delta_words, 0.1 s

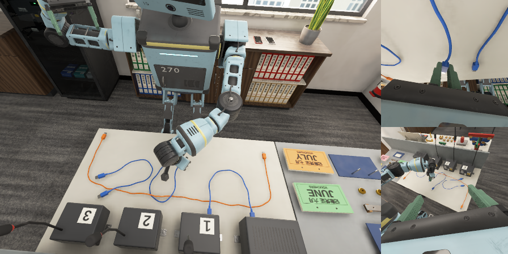R -381 268 659, 39 63 -67, -86 -2 -51, 110. L -8 735 405, 29 89 36, -78 0 63, 15. Base. Camera 789, 3 77 64, 100 -3 0

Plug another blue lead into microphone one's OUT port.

R right 0 L right 2 up 10 near 9 cw 9 close 15 B500500500
